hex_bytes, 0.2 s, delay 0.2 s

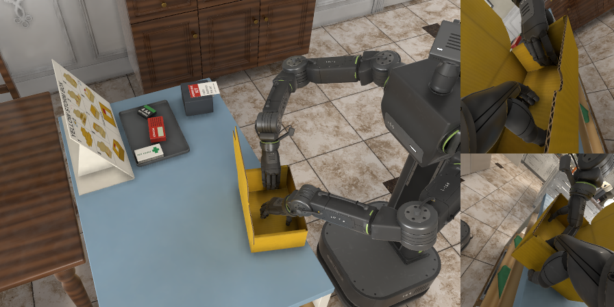R 134 1199 969, -2 99 11, 10 11 -99, 35, tips 13 29 103, 18 77 106, 3 75 105, -11 79 103, -23 74 92. L 140 1210 814, 3 100 -3, 79 -4 -61, 60, tips 12 -3 104, 18 -75 105, 3 -76 105, -10 -76 102, -23 -77 91. Base. Camera 2046, -1 74 67, 100 1 0

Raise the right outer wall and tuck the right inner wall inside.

8008008008008008009AE7FF8107FF8007F48007FF7F480380080080080080080080080080080080080033680080080080080080080B80D80C800800800800800800800800800
